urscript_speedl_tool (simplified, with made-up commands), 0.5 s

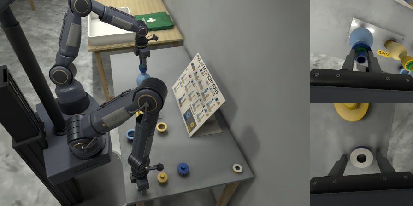R -72 1013 446, 0 100 0, 27 0 -96, 68. L -78 784 1079, 0 100 0, 44 0 -90, 29. Base. Camera 1749, -1 72 70, 100 1 0

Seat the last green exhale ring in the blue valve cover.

right: speedl(in_tool([-0.001, 0.001, 0.001, 0.00, 0.00, 0.00]), a=5)
right: rq_move(169)
left: speedl(in_tool([-0.001, 0.000, 0.001, 0.00, 0.00, 0.00]), a=5)
left: rq_move(158)
set_base([0.000, 0.000, 0.000])
